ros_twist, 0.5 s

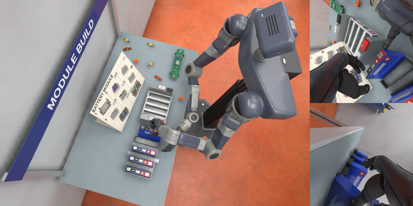R 405 311 67, 96 14 -24, -14 99 4, 96, tips 14 -12 123, 21 106 124, 4 106 125, -13 107 122, -28 104 102. L 478 268 159, 60 17 -78, 20 92 35, 37, tips 15 -21 125, 24 -73 126, 7 -73 126, -10 -40 66, -21 -39 60. Base. Camera 510 481 1244, -4 -33 -94, -100 -3 5

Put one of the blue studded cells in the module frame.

right_twist: {linear: {x: 0.002, y: 0.023, z: 0.000}, angular: {x: -0.20, y: -0.04, z: 0.05}}
right_gripper: {position: 0.096}
right_thumb: {thumb_x: 0.003, thumb_y: 0.000, thumb_z: 0.000}
right_index: {index_x: 0.000, index_y: 0.000, index_z: 0.000}
right_middle: {middle_x: 0.000, middle_y: 0.000, middle_z: 0.000}
right_ring: {ring_x: 0.000, ring_y: 0.000, ring_z: 0.000}
right_little: {little_x: 0.000, little_y: 0.000, little_z: 0.000}
left_twist: {linear: {x: 0.000, y: 0.000, z: 0.000}, angular: {x: 0.00, y: 0.00, z: 0.00}}
left_gripper: {position: 0.037}
left_thumb: {thumb_x: 0.000, thumb_y: 0.000, thumb_z: 0.000}
left_index: {index_x: 0.000, index_y: 0.000, index_z: 0.000}
left_middle: {middle_x: 0.000, middle_y: 0.000, middle_z: 0.000}
left_ring: {ring_x: 0.000, ring_y: 0.000, ring_z: 0.000}
left_little: {little_x: 0.000, little_y: 0.000, little_z: 0.000}
cmd_vel: {linear: {x: 0.000, y: 0.000}, angular: {z: 0.000}}
